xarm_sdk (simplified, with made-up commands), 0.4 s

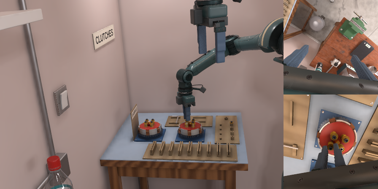R 397 -447 86, 0 0 -100, -10 99 0, 16. L 516 213 537, 0 0 -100, 0 100 0, 110. Base. Camera 823 1022 724, -14 -94 -31, -98 18 -9
right.set_servo_cartesian([397.2, -447.0, 86.2, 179.9, -0.1, -174.2])
right.set_gripper_position(122)
left.set_servo_cartesian([516.4, 212.7, 537.4, 180.0, 0.1, -180.0])
left.set_gripper_position(850)
base.move(0.0, 0.0, 0.0)

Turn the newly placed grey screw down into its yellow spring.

right.set_servo_cartesian([397.7, -447.4, 86.6, 179.9, -0.1, -119.3])
left.set_servo_cartesian([516.4, 212.6, 537.4, 180.0, 0.1, -180.0])
